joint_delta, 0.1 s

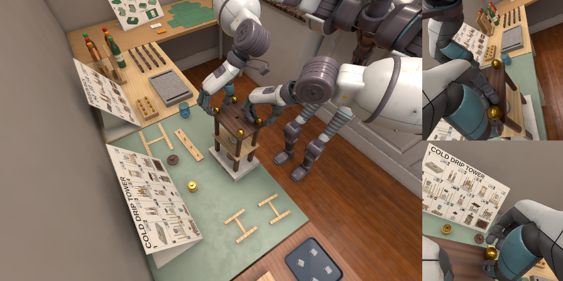R joints 134 38 -105 108 67 -83 90, 759 -105 333, 0 -1 -100, 95 -31 0, 30, tips 21 33 153, 34 84 154, 9 83 154. L joints 133 44 -104 108 108 -49 -8, 673 30 331, -1 1 -100, -37 93 1, 31, tips 22 -32 153, 33 -84 155, 9 -84 154. Torso joints 469. Base. Camera 1063 317 861, -31 -49 -82, -81 58 -4

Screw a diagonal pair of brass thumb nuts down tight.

R491545513511508610327502t500499500i499501500m500501501 L557498440552358536779501t500500500i500499500m500498500 B500500500
